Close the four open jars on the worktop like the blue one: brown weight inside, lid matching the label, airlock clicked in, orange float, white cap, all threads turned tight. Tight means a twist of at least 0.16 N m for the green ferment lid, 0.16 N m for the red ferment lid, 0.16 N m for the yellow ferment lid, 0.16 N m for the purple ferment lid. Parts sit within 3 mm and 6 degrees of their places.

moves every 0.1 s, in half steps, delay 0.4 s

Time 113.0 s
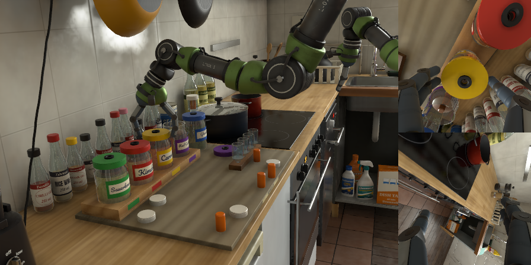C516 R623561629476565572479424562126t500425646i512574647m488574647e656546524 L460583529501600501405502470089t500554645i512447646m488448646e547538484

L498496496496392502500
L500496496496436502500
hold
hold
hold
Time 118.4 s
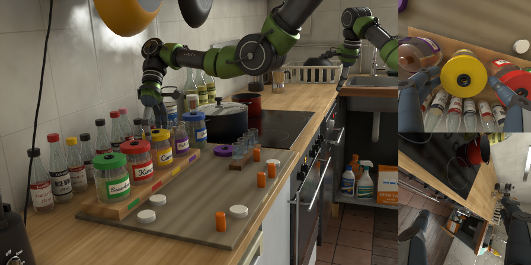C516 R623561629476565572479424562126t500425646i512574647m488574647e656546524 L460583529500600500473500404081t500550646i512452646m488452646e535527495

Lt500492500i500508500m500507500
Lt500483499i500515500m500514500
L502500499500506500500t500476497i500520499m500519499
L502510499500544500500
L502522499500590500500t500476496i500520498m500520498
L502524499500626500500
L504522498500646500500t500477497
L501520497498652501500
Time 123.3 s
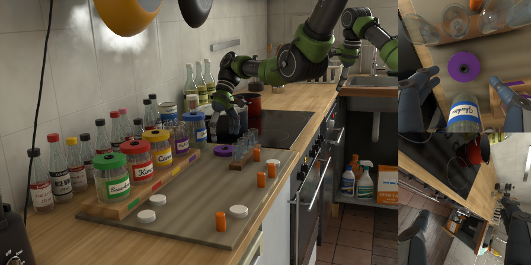C516 R623562629476565572479424562126t500425646i512574647m488574647e656546524 L513600569500600500435500424092t500556646i512446647m488446647e562534505

L501508497
L501522497
L501544497
L501560497499498503500
L501560497
L501548497
L501528497
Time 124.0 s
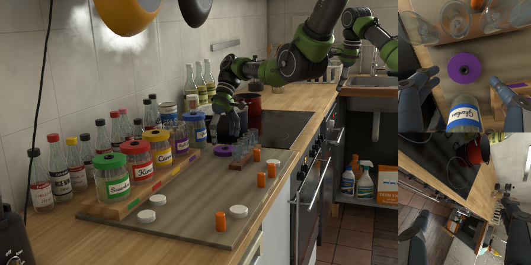C516 R623562629476565572479424562126t500425646i512574647m488574647e656546524 L513603569500600500435500424092t500556646i512446647m488446647e562534505

hold
L501504497502500499500
hold
hold
hold
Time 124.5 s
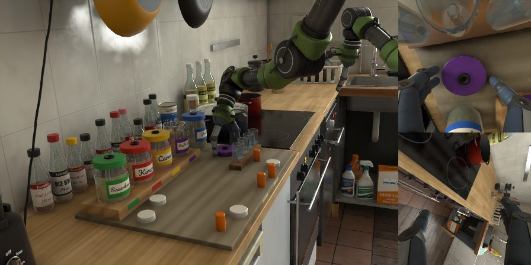C516 R623562629476565572479424562126t500425646i512574647m488574647e656546524 L513612569499600499435499424092t500556646i512446647m488446647e561532508

Lt500496500i500504500m500505500
hold
Lt500496500i500504500m500505500
Lt500496500i500505500m500505500
Lt500496500i500505500m500505500
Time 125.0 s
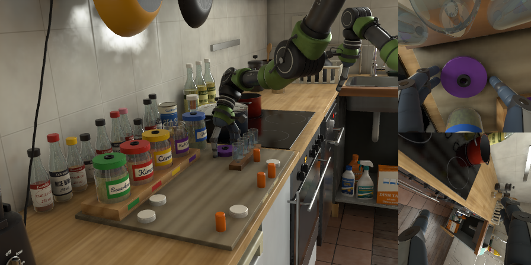C516 R623562629476565572479424562126t500425646i512574647m488574647e656546524 L513613569500600500435500424088t500554646i512448647m488448647e561532507

Lt500496500i500505500m500505500
Lt500501500i500505500m500501500
Lt500500499i500500499
Lt500491500i500505500m500506500
Lt500481498i500511499m500513499
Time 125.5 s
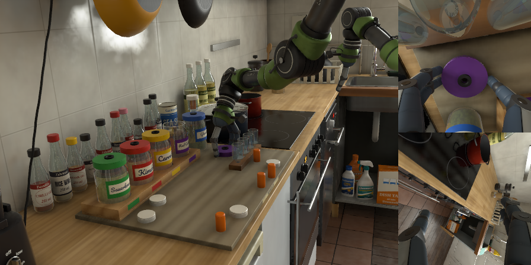C516 R623562629476565572479424562126t500425646i512574647m488574647e656546524 L513613569500600500435500424078t500550646i512454647m488454647e561532507

Lt500475497i500518499m500518498
Lt500478497m500519498
Lt500477497i500521498m500521498
hold
L501490497
L501478497
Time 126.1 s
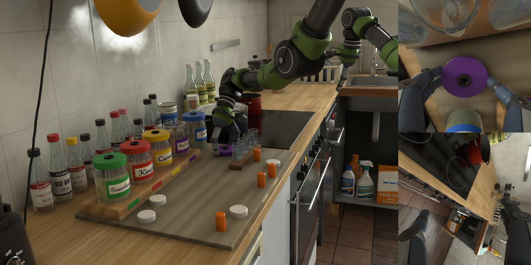C516 R623562629476565572479424562126t500425646i512574647m488574647e656546524 L513613569500600500435500424074t500546645i512454646m488455647e561532507

L498450496500502500500
L494420496
L486390493
L475374490
L461370483
L444374476500498500500
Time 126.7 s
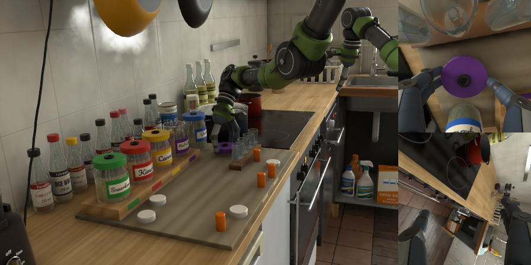C516 R623562629476565572479424562126t500425646i512574647m488574647e656546524 L513605569500600500435500424074t500546645i512454646m488455647e562534506

L425386469500494500500
L407404463500490500500
L391426457497486499500
L378450454498482501500
L375474451500478500500
